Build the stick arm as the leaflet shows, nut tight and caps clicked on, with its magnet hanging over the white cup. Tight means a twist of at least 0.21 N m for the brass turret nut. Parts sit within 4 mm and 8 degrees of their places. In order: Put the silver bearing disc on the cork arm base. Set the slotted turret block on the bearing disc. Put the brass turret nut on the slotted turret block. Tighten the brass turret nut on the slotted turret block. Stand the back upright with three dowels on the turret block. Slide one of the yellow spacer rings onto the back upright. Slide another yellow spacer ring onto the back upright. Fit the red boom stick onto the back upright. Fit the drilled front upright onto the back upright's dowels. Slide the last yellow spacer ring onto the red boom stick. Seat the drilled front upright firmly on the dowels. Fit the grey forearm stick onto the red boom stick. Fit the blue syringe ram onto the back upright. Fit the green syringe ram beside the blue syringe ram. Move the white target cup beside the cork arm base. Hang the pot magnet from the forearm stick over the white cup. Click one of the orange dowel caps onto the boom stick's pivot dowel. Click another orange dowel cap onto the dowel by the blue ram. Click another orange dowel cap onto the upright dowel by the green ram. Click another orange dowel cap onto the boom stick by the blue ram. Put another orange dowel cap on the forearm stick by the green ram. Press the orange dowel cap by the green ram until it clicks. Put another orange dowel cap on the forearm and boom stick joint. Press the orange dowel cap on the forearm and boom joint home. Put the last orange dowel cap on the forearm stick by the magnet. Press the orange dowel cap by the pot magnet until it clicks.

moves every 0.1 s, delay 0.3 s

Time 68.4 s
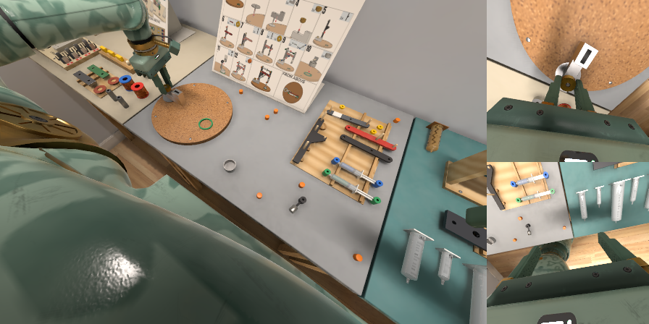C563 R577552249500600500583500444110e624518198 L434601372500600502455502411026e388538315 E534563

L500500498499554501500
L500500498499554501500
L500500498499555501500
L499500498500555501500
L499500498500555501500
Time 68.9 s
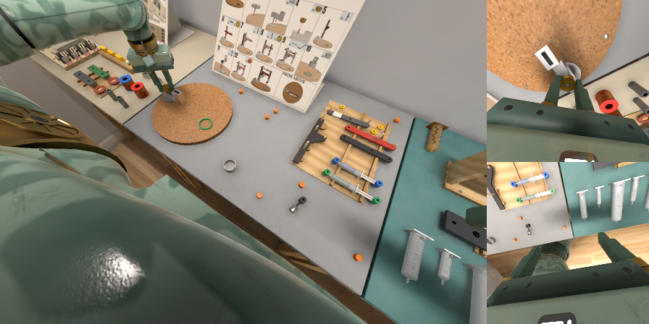C563 R577552249500600500583500444110e624518198 L434601372500600502400501493026e388538315 E534563

L499500498500555502500
L499500498500554502500
L499500498500554502500
L499500498500554502500
L499500499500555501500
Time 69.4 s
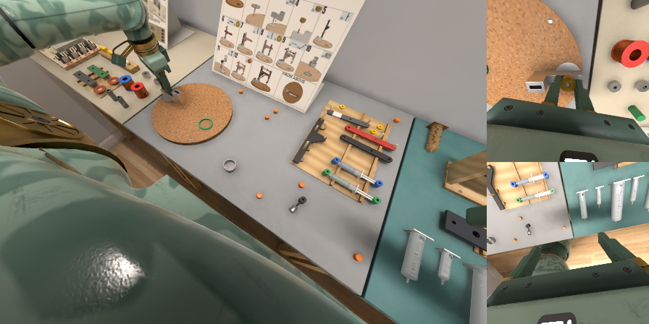C563 R577552249500600500583500444110e624518197 L434601372501600501443499582026e388538315 E534563

L498500499500555501500
L498500499500554501500
L498500499501554501500
L499500499501554501500
L499500499501554501500
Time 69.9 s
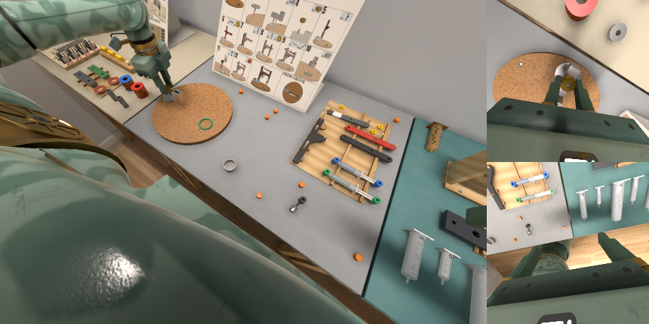C563 R577552249500600500583500444110e623518198 L434601372500600501541499591026e388538316 E534563

L499500500500555501500
L499500500500554501500
L499500500500554501500
L499500500500554501500
L499500500501555501500
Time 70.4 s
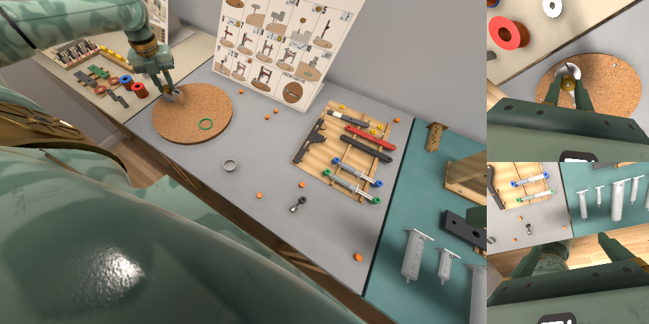C563 R577552249500600500583500444110e624518198 L434601372500600501599500512026e388538316 E534563

L499500500501555501500
L500500500500550501500
L500499499500531501500
L500499499501511501500
hold
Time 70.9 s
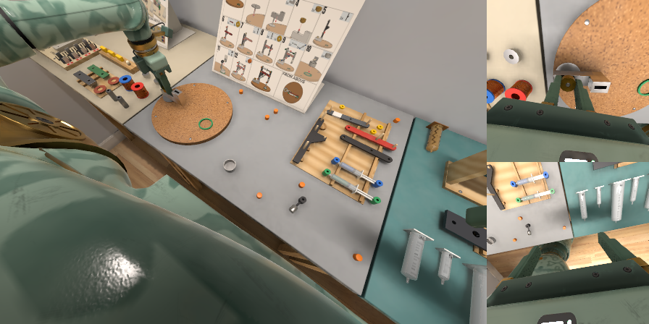C563 R577552249500600500583500444110e624518198 L434601372500600501562501422026e388538316 E534563

hold
L500499499500500500514
hold
hold
hold
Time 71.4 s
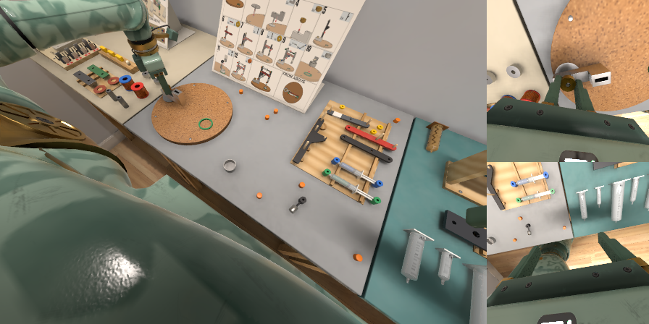C563 R577552249500600500583500444110e624518197 L434601371500600501547501412031e388538315 E534563

L500500500501496501500
L500500500501477500500
L500500500500457499500
L500499500500448500500
L500499499500446500500
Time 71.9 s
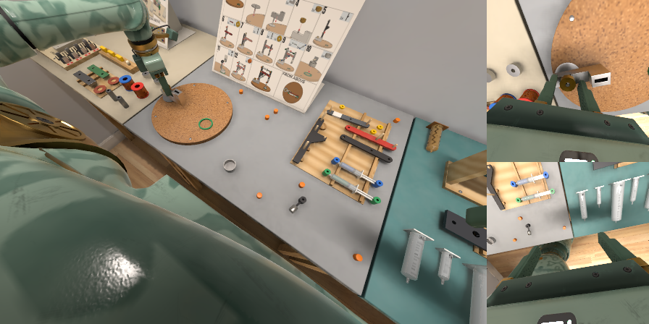C563 R577552249500600500583500444110e624518198 L434601371500600502553502415040e388538316 E534563

L500500499500445500500
L500500499500446500500
L500500500500446499500
L499499500501446499500
L499499499500446500500
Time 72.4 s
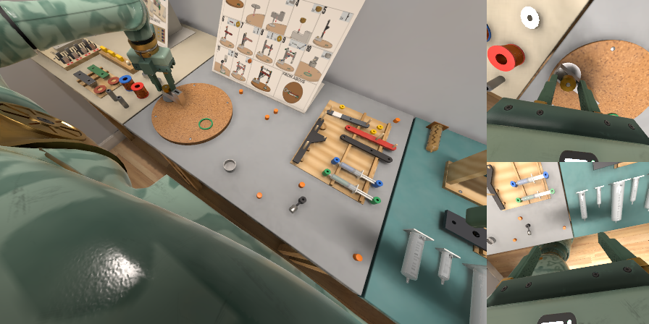C563 R577552249500600500583500444110e624518198 L434601371499600501600501498040e388538316 E534563

L500500499500446500500
L500500500500446500500
L500499500500446500500
L500499500500446499500
L500499500500446499500
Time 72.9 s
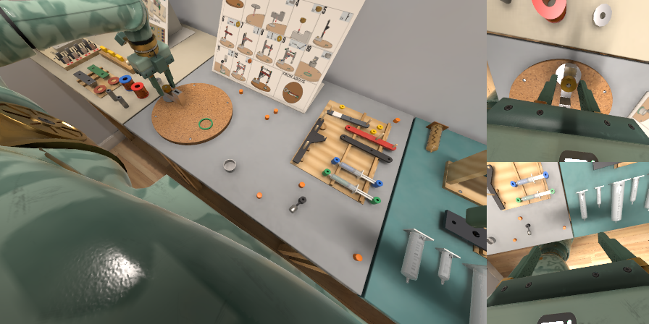C563 R577552249500600500583500444110e624518198 L434601371500600502554499584040e388538315 E534563

L500500499500446500500
L500500499500446500500
L500499500500446500500
L500499500500446500500
L500500500501446499500
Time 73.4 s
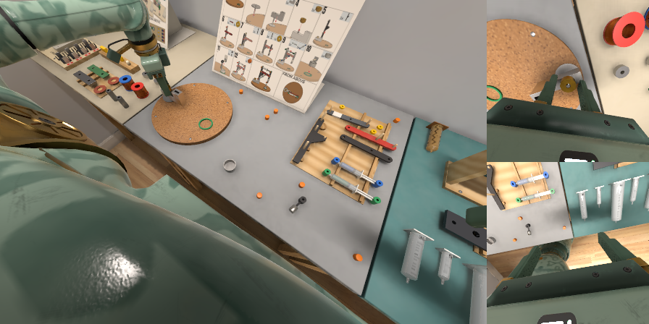C563 R577552249500600500583500444110e624518198 L434601371500600501456499590040e388538316 E534563

L500500499501446499500
L499499499500446500500
L500499500500446500500
L500500500500446499500
L500500499500446499500
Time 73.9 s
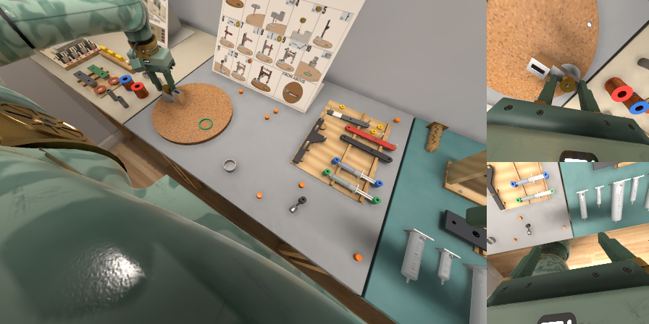C563 R577552249500600500583500444110e624518198 L434601371500600502400499508040e388538315 E534563

L500499499500446500500
L500499500500446500500
L500500500501446499500
L500500500501449499460
L499499499500468500500
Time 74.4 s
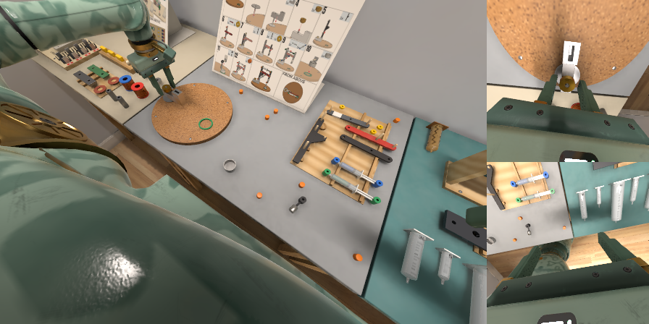C563 R577552249500600500583500444110e624518198 L434601371499600501441500419040e388539316 E534563

hold
L500499499500499500500
hold
hold
L500499499500523500500
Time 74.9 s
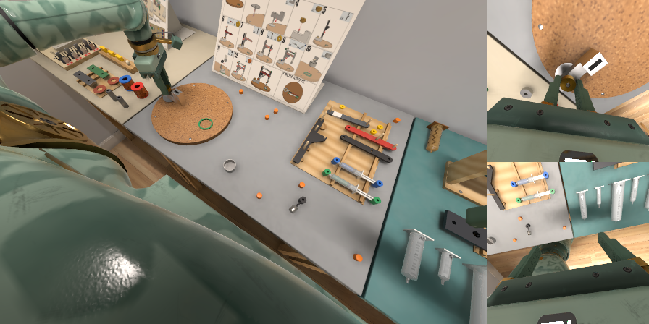C563 R577552249500600500583500444110e624518198 L434601372500600502497502400027e388538315 E534563

L500499499500546500500
L500499499500554500500
L500499499500555501500
L500499498500555501500
L500499498499556501500
L499499499499555501500
